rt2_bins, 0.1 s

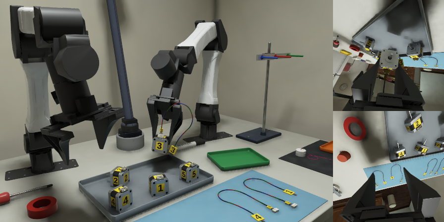R 376 -232 153, 12 20 -97, -27 95 16, 75. L 252 5 102, 46 -48 -74, 62 78 -12, 42. Camera 939 -328 366, -87 44 -23, 45 89 -1

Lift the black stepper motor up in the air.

0 125 138 132 135 122 139 0 131 132 133 120 129 118 147
